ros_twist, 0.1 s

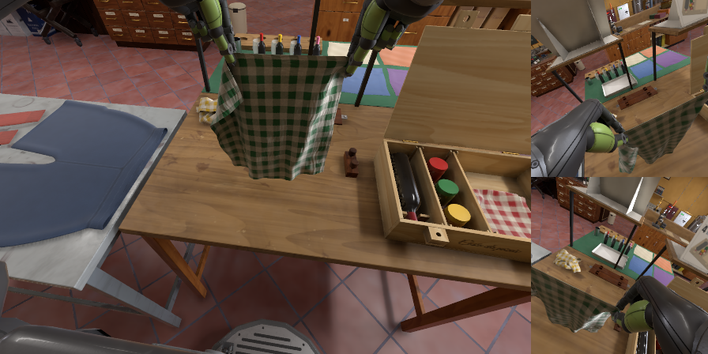R 506 -75 352, 0 24 -97, 100 -2 -1, 0, tips 14 40 124, 17 50 125, 7 45 63, -10 43 56, -22 42 51. L 507 131 356, 0 -31 -95, -100 0 0, 0, tips 17 -40 126, 17 -52 126, 6 -44 71, -10 -41 63, -21 -39 57. Base. Head 8 50. Camera 99 11 529, 63 9 -77, 14 -99 0

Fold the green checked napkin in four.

right_twist: {linear: {x: 0.000, y: 0.000, z: 0.000}, angular: {x: 0.00, y: 0.00, z: 0.00}}
right_gripper: {position: 0.000}
right_thumb: {thumb_x: 0.000, thumb_y: 0.000, thumb_z: 0.000}
right_index: {index_x: 0.000, index_y: 0.000, index_z: 0.000}
right_middle: {middle_x: 0.000, middle_y: 0.000, middle_z: 0.000}
right_ring: {ring_x: 0.000, ring_y: 0.000, ring_z: 0.000}
right_little: {little_x: 0.000, little_y: 0.000, little_z: 0.000}
left_twist: {linear: {x: -0.001, y: 0.013, z: -0.001}, angular: {x: 0.00, y: 0.00, z: 0.00}}
left_gripper: {position: 0.000}
left_thumb: {thumb_x: 0.000, thumb_y: 0.000, thumb_z: 0.000}
left_index: {index_x: 0.000, index_y: 0.000, index_z: 0.000}
left_middle: {middle_x: 0.000, middle_y: 0.000, middle_z: 0.000}
left_ring: {ring_x: 0.000, ring_y: 0.000, ring_z: 0.000}
left_little: {little_x: 0.000, little_y: 0.000, little_z: 0.000}
cmd_vel: {linear: {x: 0.000, y: 0.000}, angular: {z: 0.00}}
head: {pan: 0.00, tilt: 0.00}
